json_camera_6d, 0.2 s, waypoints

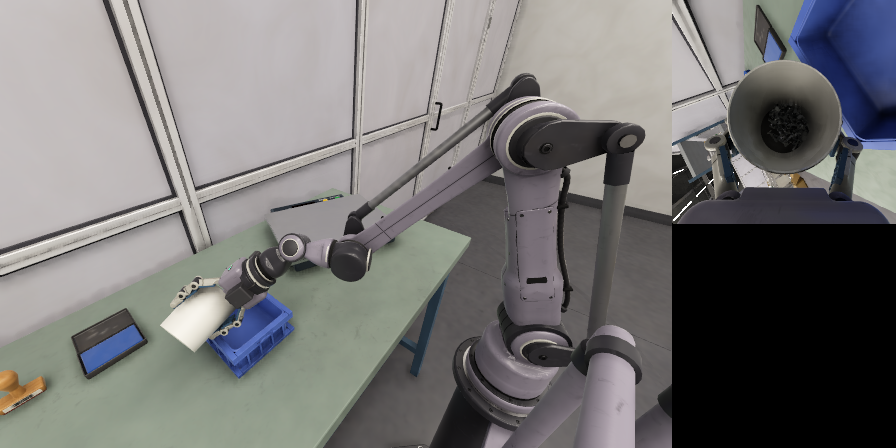R -263 176 509, -81 57 15, 58 74 33, 81. Camera 548, 0 -85 -53
{"arm": {"position": [-0.263, 0.176, 0.509], "rotation": [-0.077, -0.351, 0.933, 0.581, 0.744, 0.328], "gripper": 0.081}}

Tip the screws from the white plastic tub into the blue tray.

{"arm": {"position": [-0.259, 0.170, 0.518], "rotation": [-0.068, -0.093, 0.993, 0.476, 0.872, 0.115], "gripper": 0.071}}
